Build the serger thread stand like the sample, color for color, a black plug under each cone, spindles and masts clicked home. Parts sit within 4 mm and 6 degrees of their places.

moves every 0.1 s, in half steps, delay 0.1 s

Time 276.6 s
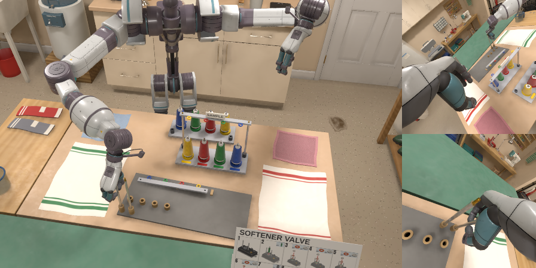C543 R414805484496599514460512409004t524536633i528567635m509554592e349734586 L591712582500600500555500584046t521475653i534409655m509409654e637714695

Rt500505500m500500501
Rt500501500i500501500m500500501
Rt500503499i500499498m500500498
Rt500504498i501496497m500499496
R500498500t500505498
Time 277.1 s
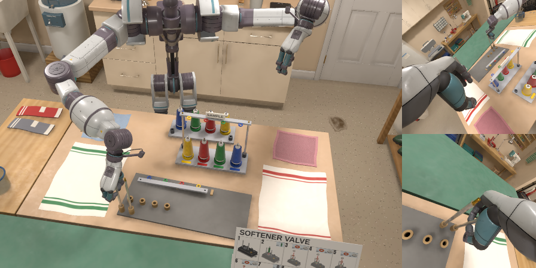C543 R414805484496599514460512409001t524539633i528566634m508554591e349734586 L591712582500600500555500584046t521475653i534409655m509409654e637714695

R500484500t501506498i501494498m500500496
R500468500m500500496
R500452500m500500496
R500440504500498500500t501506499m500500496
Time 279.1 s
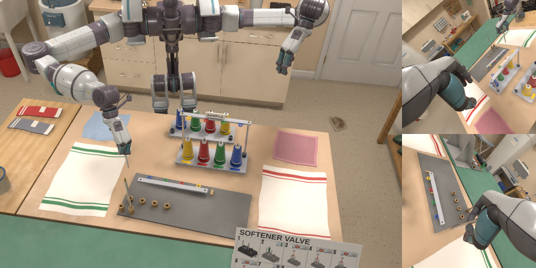C543 R419783527485599503554511417000t524540633i528565635m509556579e318724613 L591712582500600500555500584046t521475653i534409655m509409654e637714695

R510500551503460499500
R512498552503460499500
R513500550501460498500
R513500550501460498500e486494520
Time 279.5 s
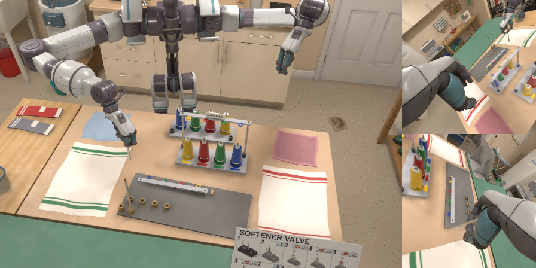C543 R421783536484599500573511433000t524540633i528565635m509556579e315724616 L591712582500600500555500584046t521475653i534409655m509409654e637714695

R514500551502460501500
R517500550502460501500
R517502550503460499500
R518500548501462498500
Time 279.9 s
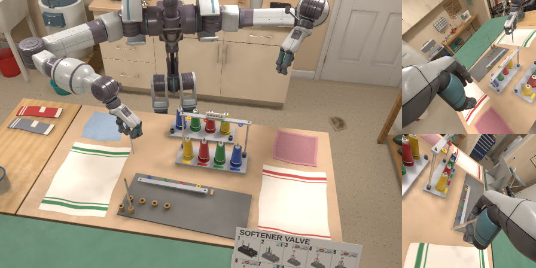C543 R424783548485599495591512460000t524540633i528565635m509556579e312724620 L591713582500600500555500584046t521475653i534409655m509409654e637714695

R520500549500460500500
R520500547502460501500
R521498545502460501500
R523498546502460501500
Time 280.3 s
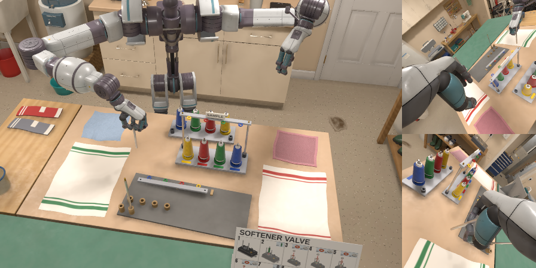C543 R428783558487599491599512488000t524540633i528565635m509556579e312724620 L591712582500600500555500584046t521475653i534409655m509409654e637714695

R525500546503460499500e509498488
R526502544503460499500
R528500543500462500500
R528502543500462500500
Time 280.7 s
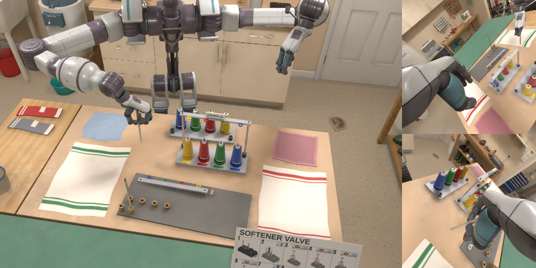C543 R434783567490599488598512516000t524540633i528565635m509556579e315725617 L591712582500600500555500584046t521475653i534409655m509409654e637713695

R529498541500460500500
R529500541502460501500
R531500540502460501500
R533500541502460501500e530500462
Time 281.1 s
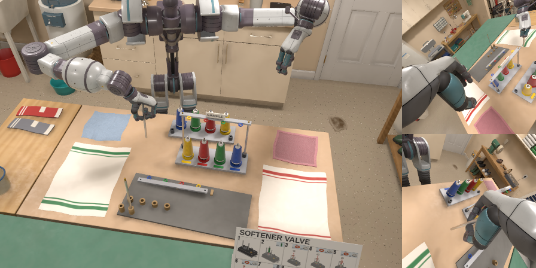C543 R439783575493599486591512540000t524540633i528565635m509556579e317726613 L591712582500600500555500584046t521475653i534409655m509409654e637713695

R534500539500460500500
R534500539500460500500
R533500537502460501500
R535500537502460501500
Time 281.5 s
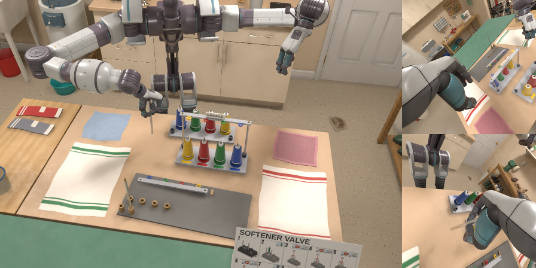C543 R447783584498599484573512568000t524540633i528565635m509556579e325727604 L591712582500600500555500584046t521475653i534409655m509409654e637714695

R535502537502460501500
R535504537500460500500e544502459
R533504537500462500500
R534506539500462500500
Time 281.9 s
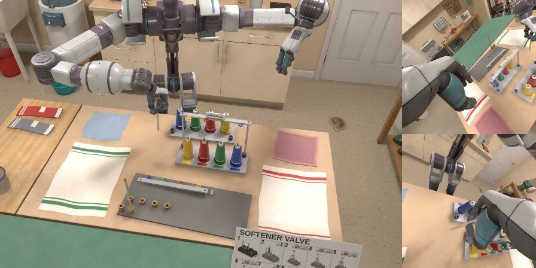C543 R454784591503599484551512585000t524540633i528565635m509556579e334728596 L591712582500600500555500584046t521475653i534409655m509409654e637714695

R539510543500460500500
R544516547500460500500
R549532551502464501500
R549550551502472501500e565526461
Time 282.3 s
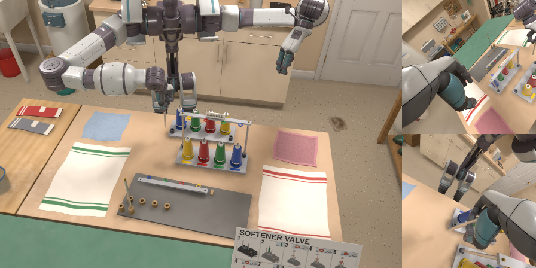C543 R463788601506599486525512596000t524540633i528565635m509556579e347732587 L591712582500600500555500584046t521475653i534409655m509409654e637714695

R531552536500484500500
R511540515
R499522504
R498508499
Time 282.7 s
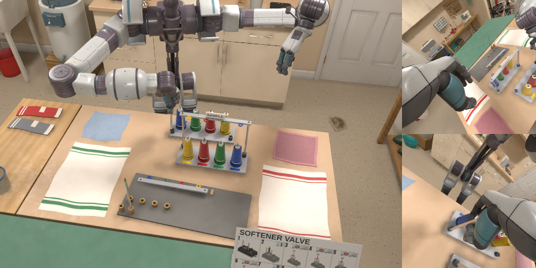C543 R468796606507599486518512598000t524540633i528565635m509556579e353737584 L591712582500600500555500584046t521475653i534409655m509409654e637714695

hold
hold
hold
hold
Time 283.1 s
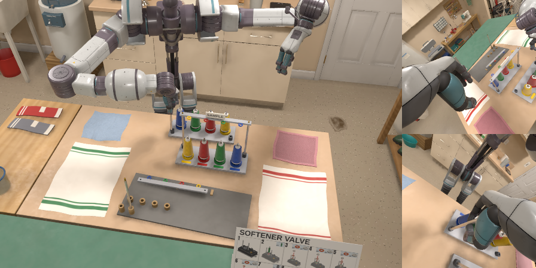C543 R468797605507599486518512598000t524540633i528565635m509556579e352737584 L591712582500600500555500584046t521475653i534409655m509409654e637714695

R496502500
R494504500
R494504498
R498504499
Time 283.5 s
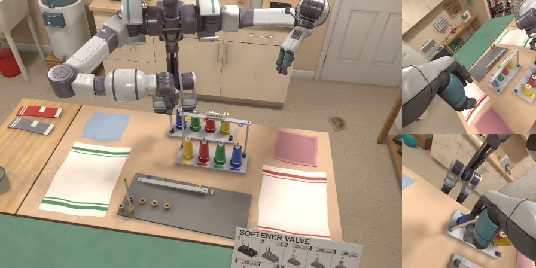C543 R467797605507599486518512598000t524540633i528565635m509556579e352737585 L591712582500600500555500584046t521475653i534409655m509409654e637714695

R500508500
R502510501
R502512501
R500514500
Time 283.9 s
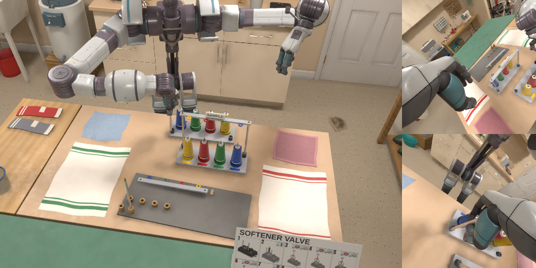C543 R467798605507599486518512598000t524540633i528564634m509556579e352738585 L591712582500600500555500584046t521475653i534409655m509409654e637714695

hold
R499512497
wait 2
R499504497
R498496499
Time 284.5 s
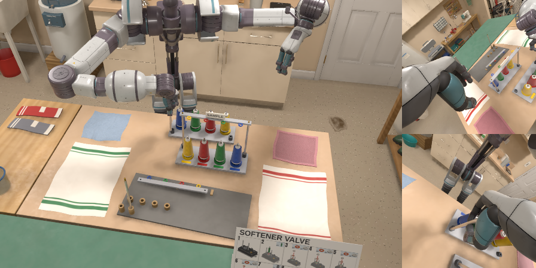C543 R467799605507599486518512598000t524539633i528564634m509556579e352738585 L591713582500600500555500584046t521475653i534409655m509409654e637714695

R498490499
R498484499
Rt502505499i500498499
R502496501t502504499i500499500m500500501
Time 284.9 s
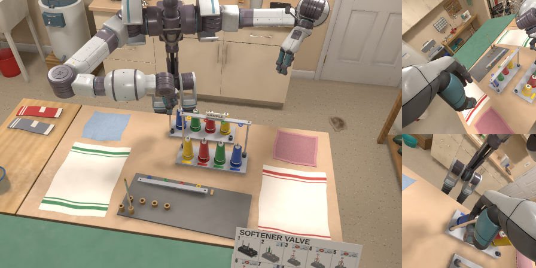C543 R467796605507599486518512598000t524539633i528564635m509556579e351737585 L591712582500600500555500584046t521475653i534409655m509409654e637714695

R502500501m500499503
hold
Rm500499503
R498508499503500499500
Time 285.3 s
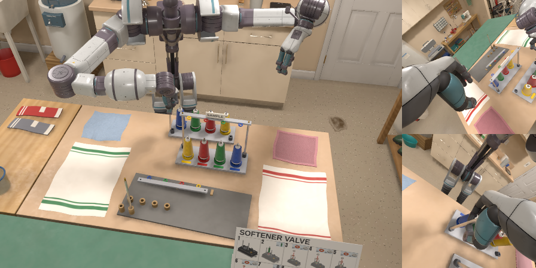C543 R467796605507599486518512598000t525539634i528565635m509555582e352737585 L591712582500600500555500584046t521475653i534409655m509409654e637714695

R500514500
R500516500
R501512498
R501512498m500500501
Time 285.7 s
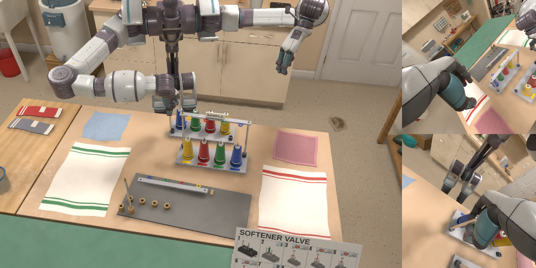C543 R467798605508599487518511598000t525540633i528565635m509555583e351739585 L591712582500600500555500584046t521475653i534409655m509409654e637714695

R500516500i500497499m500501500e503500499
Rt501504498i501496498m500501499
Rt501505498m500501497
Rt501506498i501496498m500500497
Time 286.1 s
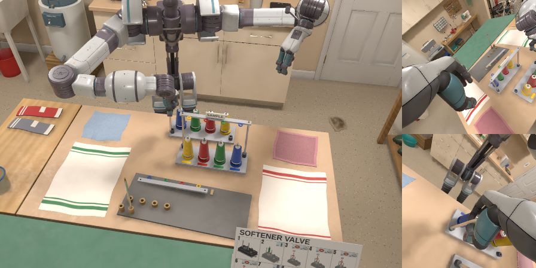C543 R467799605508599487518511598000t525540633i528564635m509556582e352738585 L591713582500600500555500584046t521475653i534409655m509409654e637714695

Rm500500497
hold
R498504499
R498496499
R498490499
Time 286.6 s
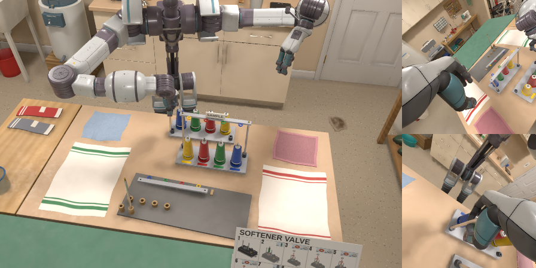C543 R467799605508599487518511598000t525540633i528565635m509556579e352738585 L591713582500600500555500584046t521475653i534409655m509409654e637714695

R498486499t501505498
R499488502t501503499i500497498
Ri500498499m500500502
Rm500500503
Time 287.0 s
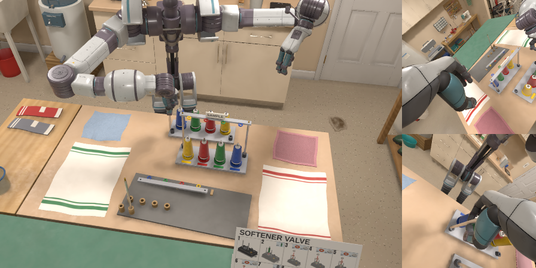C543 R467797605508599487518511598000t525540634i528565635m509555579e351737585 L591712582500600500555500584046t521475653i534409655m509409654e637714695

Rm500499503
Rt499503499i500499499m500499502
Rt499504499i500499499m500500501
Ri500498499m500501499
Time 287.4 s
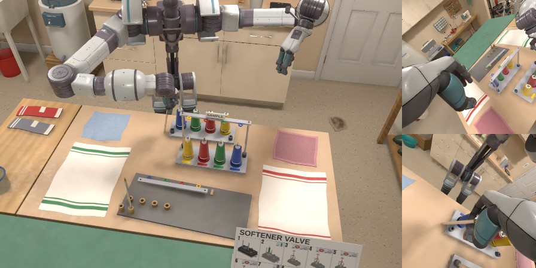C543 R467797605508599487518511598000t525543632i528563635m509555582e351737585 L591712582500600500555500584046t521475653i534409655m509409654e637714695

R503502499497500501500t500504499m500501498
Ri500497499m500501497
R503502499498498499500t500504499
Rt500502500i500499500m500501497
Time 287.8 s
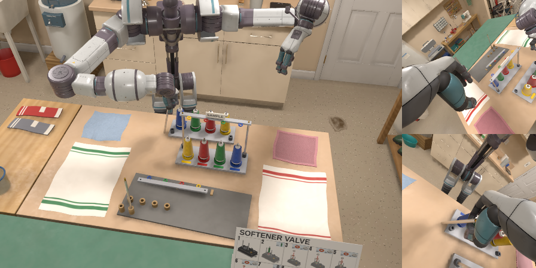C543 R467797605507599486518512598000t524546632i528562634m509556580e352737584 L591712582500600500555500584046t521475653i534409655m509409654e637714695

Rt500501500i500501500m500499500
Rm500499503
Rm500499505
R499504502502500501500m500499504
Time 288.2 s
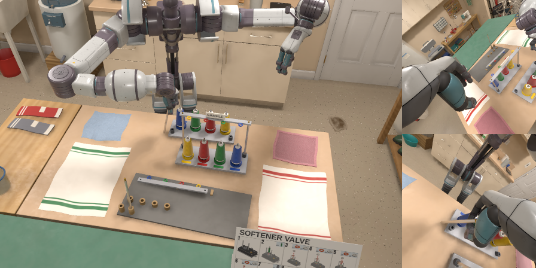C543 R467797605508599486517512598000t524546633i528564635m509555581e352737584 L591712582500600500555500584046t521475653i534409655m509409654e637714695

R497506503m500500503
R496508505504500501500m500500502
R495508507
R495510507503500503500
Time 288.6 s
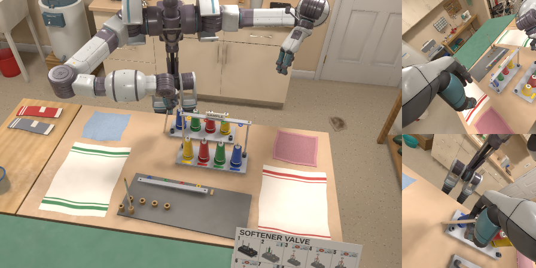C543 R467798606507599488517511598000t524546633i528564635m509555584e352738585 L591712582500600500555500584046t521475653i534409655m509409654e637714695

R494510504m500500501
R496510505504502501500t500503499i500497499
R496510505504502501500t501504498i501496498m500500498
R496510505504500501500t500501499i500499499m500500496
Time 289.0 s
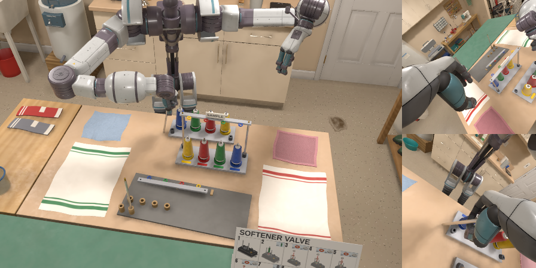C543 R466800607506599489518509598000t524546633i528564635m509555585e351739585 L591712582500600500555500584046t521475653i534409655m509409654e637714695

R496510505t500499500m500500497
R496512505502500501500t500500501m500499500
R497512503504500501500t500501500m500500502
R497510503t500501500m500500502
